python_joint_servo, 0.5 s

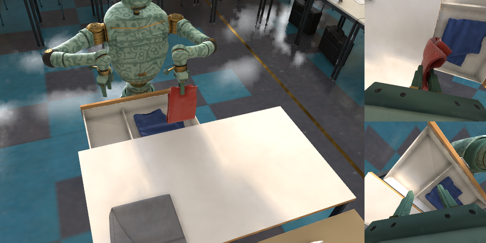R joints 94 61 -76 127 135 -123 -132, 404 -253 993, 2 0 -100, -87 50 -2, 60. L joints 97 25 -71 89 118 -126 13, 578 119 1043, 26 1 -97, -97 2 -26, 14. Torso joints 284. Base. Camera 1849 -353 2150, -67 25 -70, 32 95 4
right.servo_j([1.648, 1.058, -1.326, 2.212, 2.357, -2.142, -2.298])
right.gripper.move(0.060)
left.servo_j([1.695, 0.441, -1.245, 1.559, 2.058, -2.194, 0.229])
left.gripper.move(0.014)
torso.move(0.284)
base.move(0.000, 0.000, 0.000)

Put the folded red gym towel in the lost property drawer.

left.servo_j([1.756, 0.343, -1.333, 1.621, 2.145, -2.180, 0.417])
left.gripper.move(0.007)
